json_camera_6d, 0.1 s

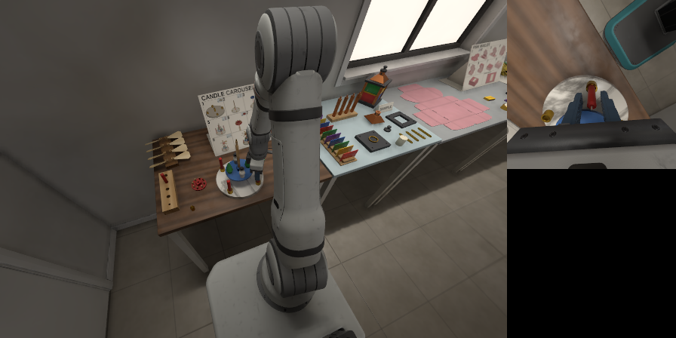R 20 23 807, 2 64 77, -17 76 -63, 30. Base. Camera 728, 0 -63 -78
{"arm": {"position": [0.020, 0.023, 0.807], "rotation": [0.986, 0.119, -0.118, -0.167, 0.762, -0.626], "gripper": 0.030}, "base": [0.000, 0.000, 0.000]}

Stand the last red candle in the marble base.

{"arm": {"position": [0.020, 0.022, 0.807], "rotation": [0.986, 0.120, -0.117, -0.167, 0.763, -0.625], "gripper": 0.030}, "base": [0.000, 0.000, 0.000]}
